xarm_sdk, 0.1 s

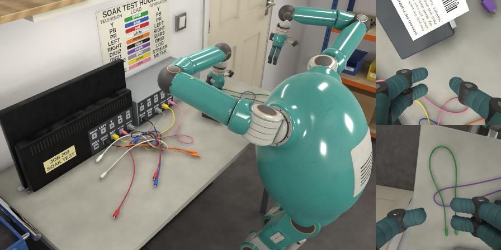R 342 -405 1051, 10 2 -99, -25 97 -1, 26, tips 0 -22 130, 12 21 131, -12 21 130. L 423 -24 988, 18 -3 -98, -91 38 -18, 26, tips 0 22 146, 12 -21 147, -12 -21 147. Base. Camera -332 1072 1785, 51 -64 -57, -78 -63 1
right.set_servo_cartesian([342.2, -404.6, 1050.6, -179.6, 6.1, -165.6])
right.set_gripper_position(176)
right.move_thumb(0.0, -22.2, 129.5)
right.move_index(11.5, 21.1, 130.6)
right.move_middle(-11.5, 21.0, 130.4)
left.set_servo_cartesian([423.3, -24.5, 988.1, -169.7, 2.1, -112.3])
left.set_gripper_position(178)
left.move_thumb(0.0, 22.5, 145.5)
left.move_index(11.5, -21.1, 146.6)
left.move_middle(-11.5, -20.8, 146.7)
base.move(0.0, 0.0, 0.0)

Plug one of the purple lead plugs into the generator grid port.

right.set_servo_cartesian([342.1, -404.9, 1050.7, -179.6, 6.1, -165.6])
right.set_gripper_position(178)
right.move_thumb(0.0, -21.9, 129.6)
right.move_index(11.5, 20.8, 130.5)
right.move_middle(-11.5, 21.0, 130.3)
left.set_servo_cartesian([372.3, -58.3, 987.0, -168.1, 1.8, -94.4])
left.set_gripper_position(177)
left.move_thumb(0.0, 23.0, 145.8)
left.move_index(11.5, -21.5, 146.8)
left.move_middle(-11.5, -21.2, 147.0)
